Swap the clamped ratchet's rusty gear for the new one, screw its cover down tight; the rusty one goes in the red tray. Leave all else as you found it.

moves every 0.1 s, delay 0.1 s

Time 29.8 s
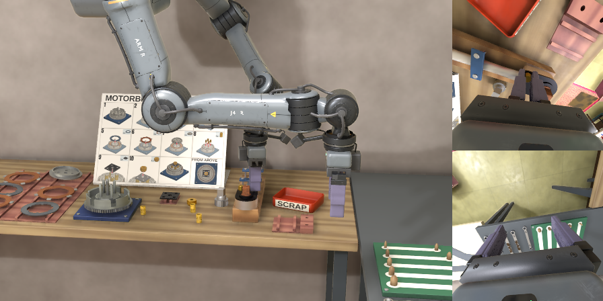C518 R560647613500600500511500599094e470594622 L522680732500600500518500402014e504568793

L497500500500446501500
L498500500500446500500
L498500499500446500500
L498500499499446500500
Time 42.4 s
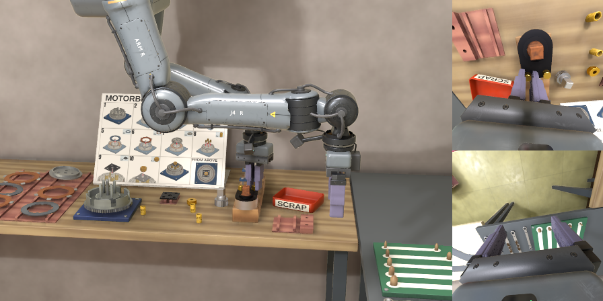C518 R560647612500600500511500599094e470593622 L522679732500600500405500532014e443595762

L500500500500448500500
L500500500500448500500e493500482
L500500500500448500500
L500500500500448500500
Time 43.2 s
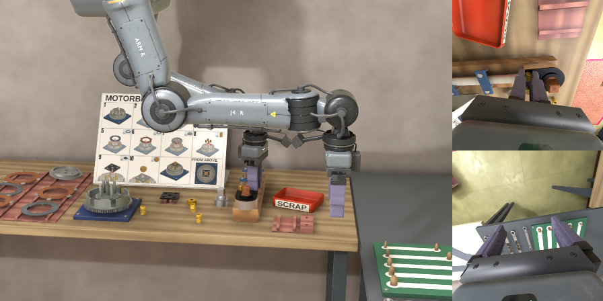C518 R560647612500600500511500599094e470593622 L522679732500600500473500404014e438595742

hold
L500500500500500500500
hold
L500500500500501500510
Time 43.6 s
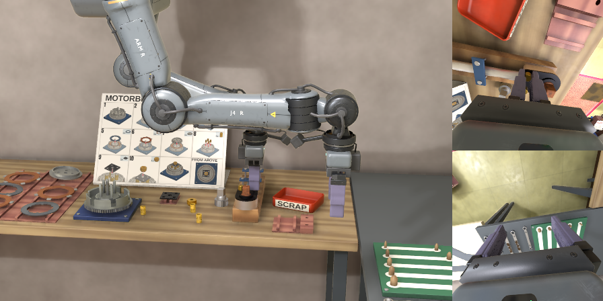C518 R560647613500600500511500599094e470594622 L522679732500600500490500400014e439595738

hold
hold
hold
L500500500
hold
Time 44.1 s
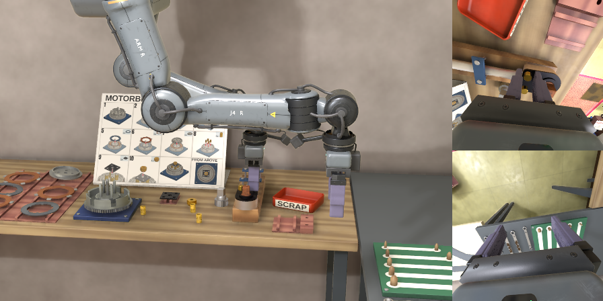C518 R560647613500600500511500599094e470594622 L522679732500600500490500400024e439595738

L501500500500514500500
L501500500500538500500
L501500500500554500500
L500499500499558500500
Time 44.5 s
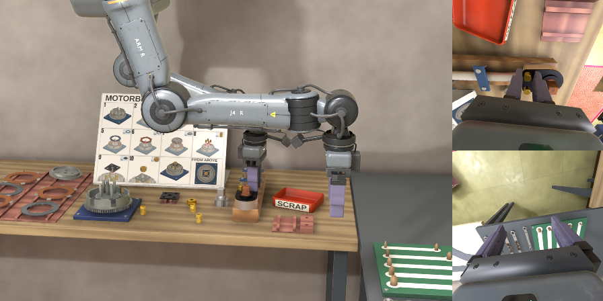C518 R560647613500600500511500599094e470594622 L522679732500600501463500407024e439595742

L501499500499558500500e500499522
L500500500499557500500
L500500500499557500500
L500500499499557500500
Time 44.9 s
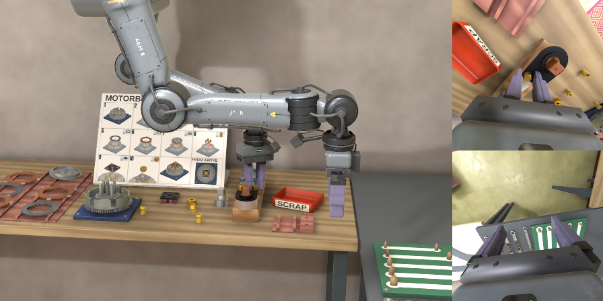C518 R560647613500600500511500599094e470593622 L522679732500600500404500471024e439595752

L501500500500557500500e511500522
L501500500500558500500
L500500500499558500500
L500500499499557501500e519499521
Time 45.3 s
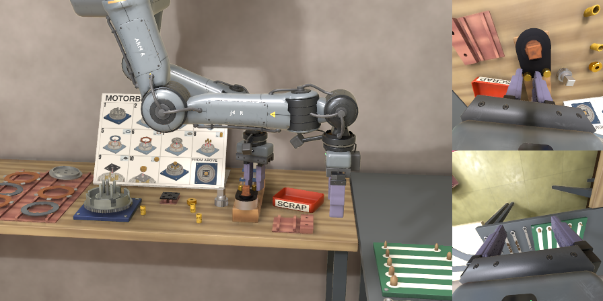C518 R560647613500600500511500599094e470593622 L522679732500600501418500557024e443595762

L500500500500557501500
L501500501500557500500
L500500499499557500500
L500500500500557501500
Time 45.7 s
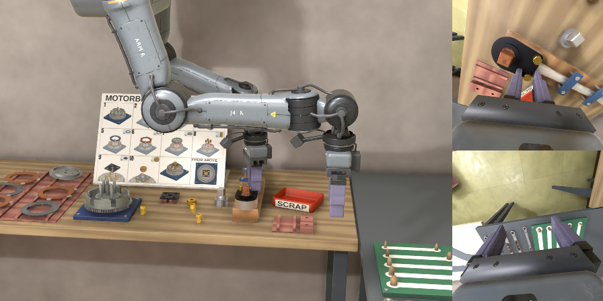C518 R560647613500600500511500599094e470593622 L522679732500600500504500600024e456592776

L500500500500557501500
L500500500499557500500
L500500500499558500500
L500500500500558500500
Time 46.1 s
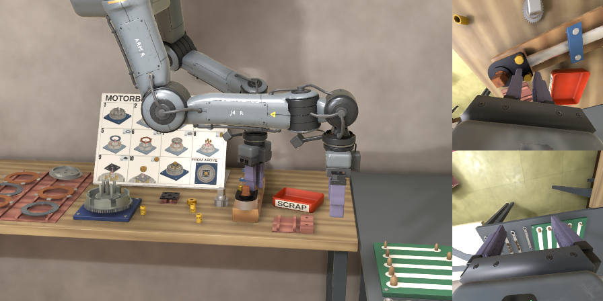C518 R560647613500600500511500599094e470593622 L522679732500600500581500559024e470587786

L501500499500557500500
L500500499500557501500
L500500500500557501500
L500500500500557500500
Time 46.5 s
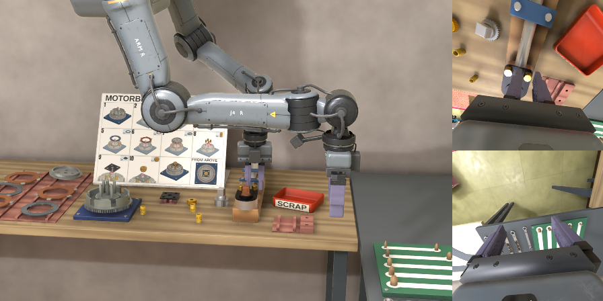C518 R560647613500600500511500599094e470593622 L522679732500600500599500485024e479583790

L500500500500558500500
L500500500500558500500
L500500500499557500500
L500500500499558500500
